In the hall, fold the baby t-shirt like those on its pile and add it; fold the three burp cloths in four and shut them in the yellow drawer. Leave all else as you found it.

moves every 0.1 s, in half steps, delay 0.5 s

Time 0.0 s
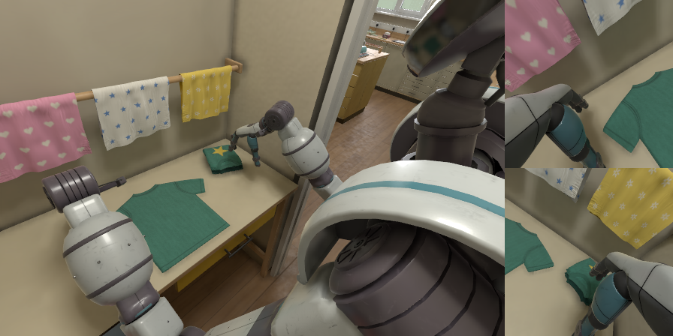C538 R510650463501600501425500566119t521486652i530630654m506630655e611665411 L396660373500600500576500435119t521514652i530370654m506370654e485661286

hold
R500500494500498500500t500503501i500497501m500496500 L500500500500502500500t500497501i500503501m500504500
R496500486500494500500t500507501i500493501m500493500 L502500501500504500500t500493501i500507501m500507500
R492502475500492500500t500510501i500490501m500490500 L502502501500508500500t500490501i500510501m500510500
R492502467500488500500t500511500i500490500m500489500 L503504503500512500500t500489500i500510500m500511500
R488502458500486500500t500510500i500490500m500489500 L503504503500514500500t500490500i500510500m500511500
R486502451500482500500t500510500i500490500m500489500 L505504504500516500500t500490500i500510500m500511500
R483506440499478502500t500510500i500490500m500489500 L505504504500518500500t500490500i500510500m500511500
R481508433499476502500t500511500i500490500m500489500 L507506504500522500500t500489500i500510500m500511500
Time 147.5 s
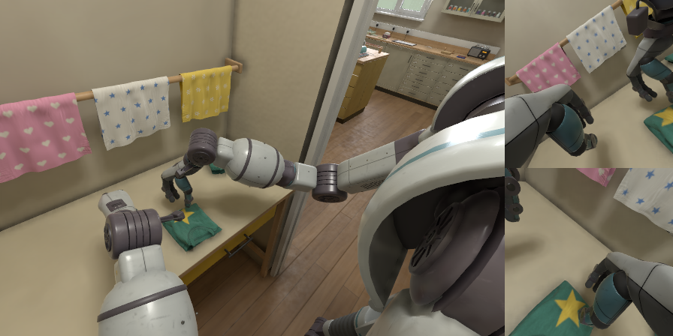C538 R457663404514598486420519556046t521525653i530591655m506591655e581635409 L428644360476594525565534432022t521463653i529420655m506420654e505642231

R502532496500508497500e502500499
R502540496e508508493
R502542493e509510492
R502532496
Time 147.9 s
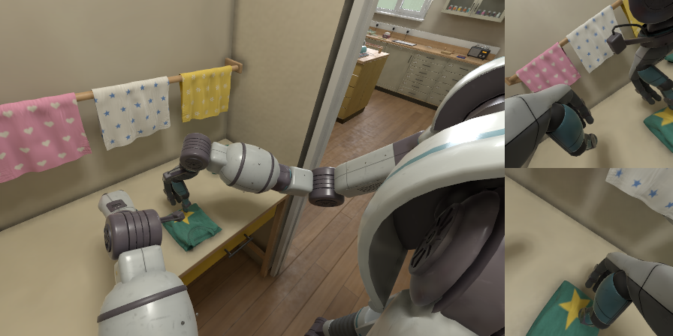C538 R456666403515597482433523570046t521525653i530591655m506591655e577635407 L428644360476594525565534432022t521463653i529420655m506420654e505642231

R500514500
hold
Ri500501500
hold
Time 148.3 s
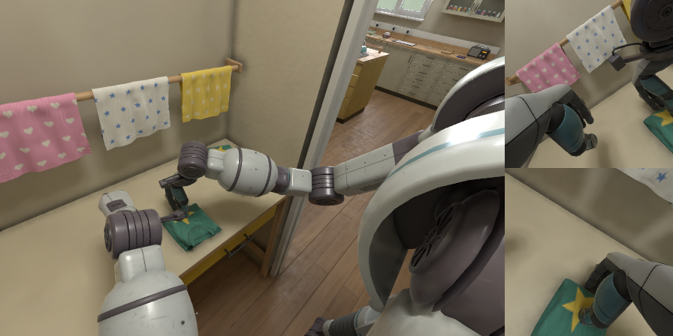C538 R457674402516597482436525573046t521525653i530591655m506591655e578636406 L428645360476594525565534432022t521463653i529420655m506420654e505642231

Rt500502500i500498500m500498500
R502502499497500497500t500505500i500495500m500494500
R502502499496500495500t500505500
R500502500496500495500t500505500i500495500m500494500
R500500500496500495500t500505500i500495500m500494500
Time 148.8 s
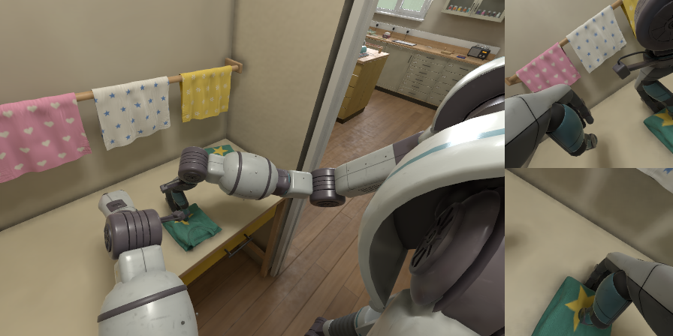C538 R457676402515597482435524573046t521525653i530591655m506591655e578636405 L428644360476594525565534432022t521463653i529420655m506420654e505642231

R502500499493500495500t500505500i500495500m500494500
Rt500505500i500495500m500494500
R500502500496498495500t500505500i500495500m500494500
R500502500496498495500t500505500i500495500m500494500
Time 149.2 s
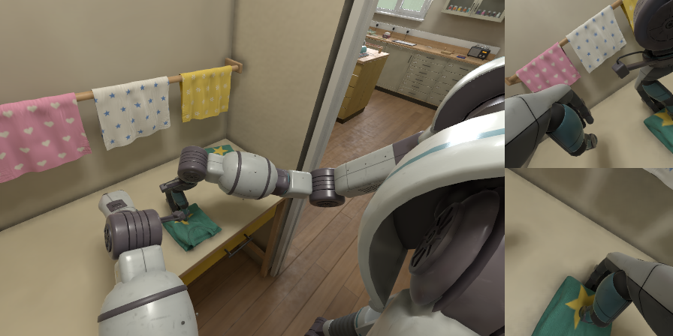C538 R457676401517596480436527572035t521529653i530586654m506585655e578636405 L428644360476594525565534432022t521463653i529420655m506420654e505642231

R500502500496500495500t500505500i500495500m500494500
R502502499496500495500t500506500i500495500m500494500
R502502499496500495500t500506500i500495500m500494500
R500502500495500497500t500507499i500494500m500494499
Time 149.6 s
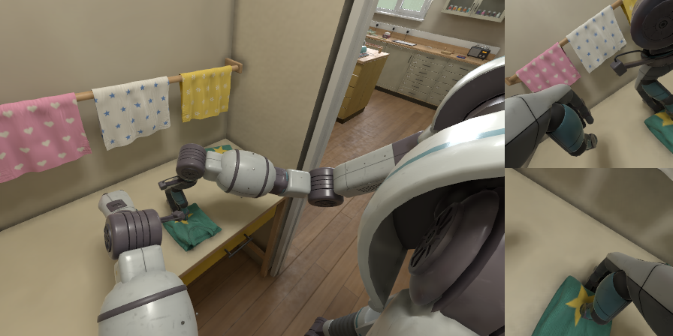C538 R457676401520595477436531571023t521535654i530579655m506578655e576635405 L428644360476594525565534432022t521463653i529420655m506420654e505642231

R500502500495500497500t500507499i500494500m500493499
R500502500496500495500t500507499i500493499m500494499
R502504499496500495500t500502499i500493499m500494499e492492507
R502504499496500495500i500492499m500494499e495488515
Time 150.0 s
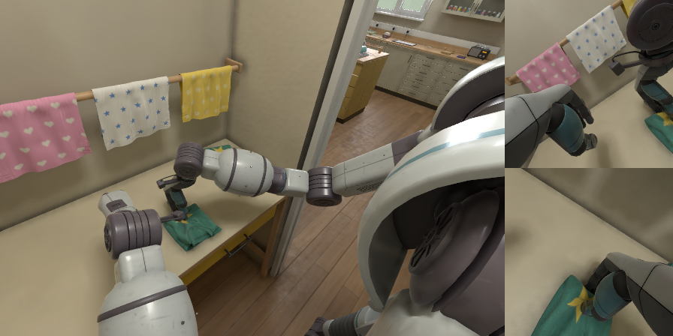C538 R457676401524594474437535570012t521540654i530574655m506571655e575635405 L428644360476594525565534432022t521463653i529420655m506420654e505642231

Rt501510497i500494498m500497498e499488520
Rt502526492i499487494m501494496e502490517
Rt504539485i499479489m501490494
R500498500t505542482i499476488m501488494
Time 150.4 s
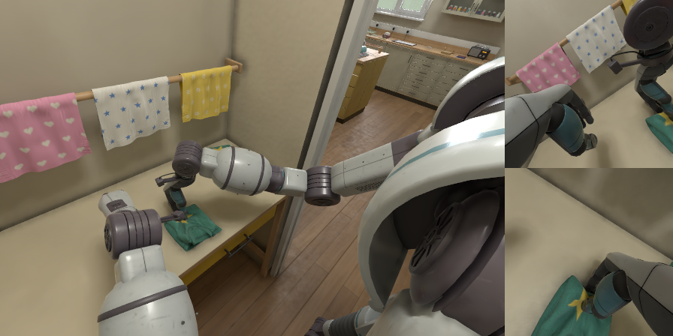C538 R458676401526592471438539568005t521542654i530569655m506565655e573634405 L428644360476594525565534432022t521463653i529420655m506420654e505642231

hold
Rm502488494
Ri502474488
R500502500t506540482i501474488
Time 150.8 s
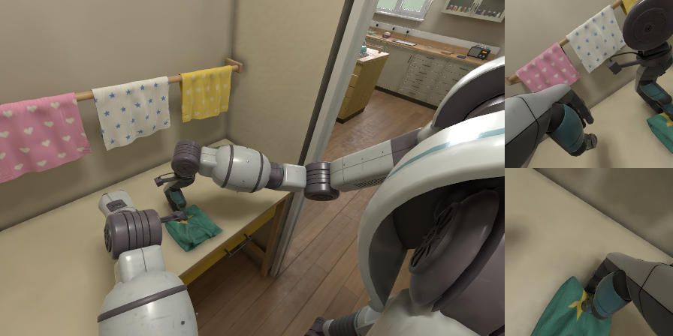C538 R458676401527591470439541568001t520544653i528567655m506564654e573631408 L428644360476594525565535432022t521463653i529420655m506420654e505642231

Rm500487493
hold
hold
R502498499i499473488m503488494
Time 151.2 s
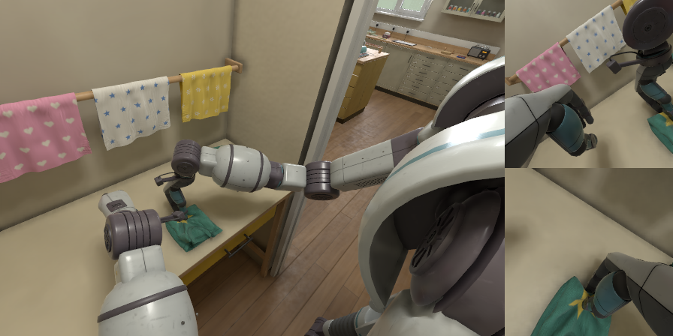C538 R458676400527591470439541568000t521545654i528567655m507563654e573632408 L428644360476594525565534432022t521463653i529420655m506420654e505642231

R503492497501500502500t505540481i499473487
R505482496503500503500
R505474493504500505500e507494517
R508468493504500505500m500487493e509482535
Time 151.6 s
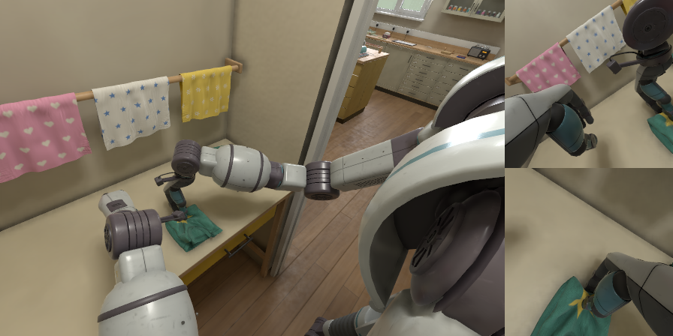C538 R458676400527591470439541568000t521545653i530567655m504561654e573632408 L428644360476594525565534432022t521463653i529420655m506420654e505642231

R508462493504500505500e508480536
R509456495505500506500e507486523
R509452492508500506500
R510444496508502506500
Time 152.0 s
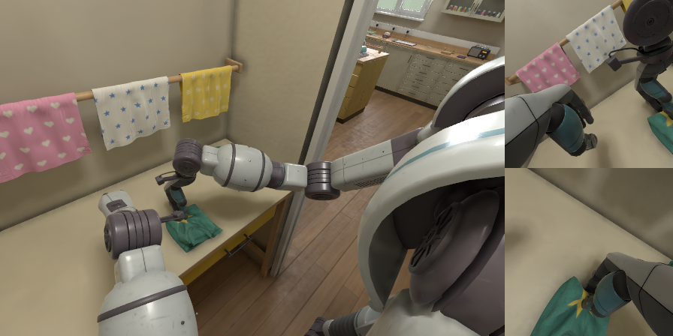C538 R459673400525592471438538569000t522545654i530567655m507562654e574631410 L428644360476594525565534432022t521463653i529420655m506420654e505642231

R510442496509502508500
R511442501509504508500
R512440505509504508500
R516440510509504508500
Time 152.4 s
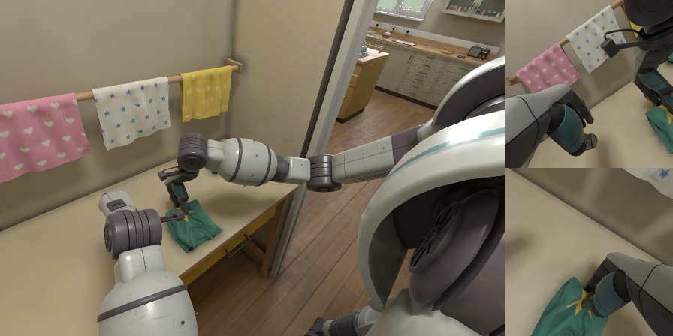C538 R460664399521595476437532570000t522545654i530567655m506562654e576628415 L428644360476594525565535432022t521463653i529420655m506420654e505642231

R518446511509504508500e508488522
R518452514509504508500
R517458517510504505500
R517462522508504503500
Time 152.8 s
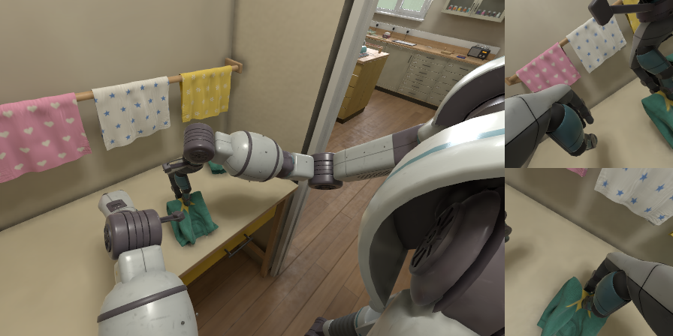C538 R463652399514597482437523574000t522545654i530567655m506562654e577627418 L428644360476594525565534432022t521463653i529420655m506420654e505642231

R518466527507506505500
R519468534507506505500
R521470540505506503500
R523472544505506503500
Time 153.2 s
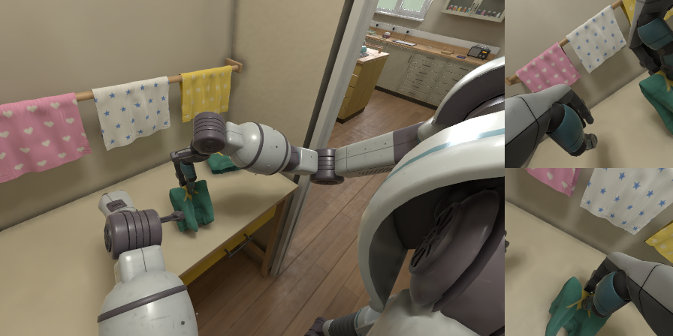C538 R466641402508599489438514577000t522545653i530567655m506562654e580625422 L428644360476594525565535432022t521463653i529420655m506420654e505642231

R522476547505504503500e527486527
R521480548505504503500e528486529
R520482547505504503500e527488524
R517490541505504503500e524492519
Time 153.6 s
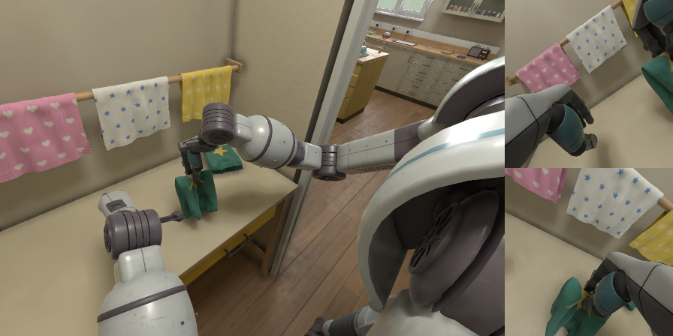C538 R470634409505600493441508581000t522546653i530567655m506562654e583623426 L428644360476594525565535432022t521463653i529420655m506420654e505642231

R515490535504504502500e522494516
R512494529503504503500e519494513
R508496522
R506498513
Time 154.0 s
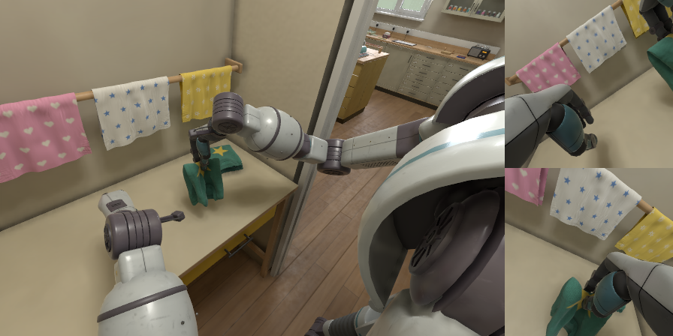C538 R474630419502600497444503583000t522546653i530567655m506562655e589621431 L428644360476594525565534432022t521463653i529420655m506420654e505642231

hold
R501500502
hold
hold
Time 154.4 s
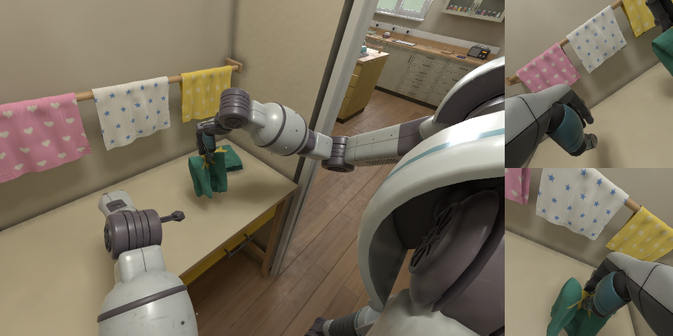C538 R477628426500600499446501584000t522546653i530567655m506562655e593620434 L428644360476594525565535432022t521463653i529420655m506420654e505642231

hold
R499500498e495516483
Re490538458
Re487552440
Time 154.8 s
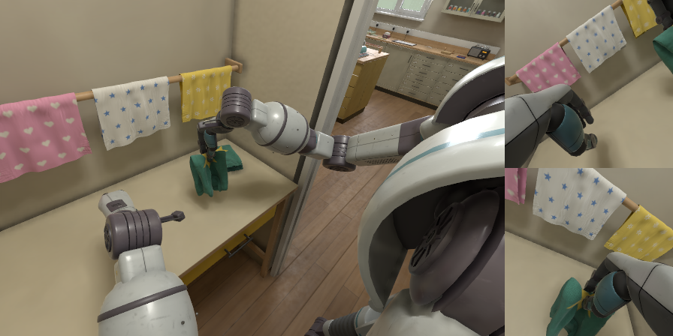C538 R477628426500600499446501584000t522546653i530567655m506562655e593619434 L428644360476594525565534432022t521463653i529420655m506420654e505642231

R499500498503500500500e485552434
Re483550429
Re482548428
Re479544425
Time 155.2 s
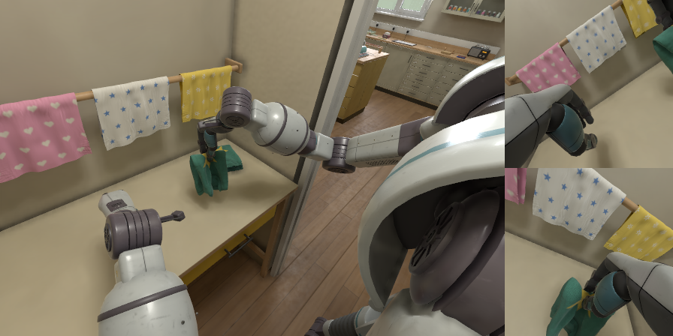C538 R477628426500600499446501584000t522546653i530567655m506562655e592623431 L428644360476594525565534432022t521463653i529420655m506420654e505642231

Re478540423
Re477534425
R502500499e485522449
hold
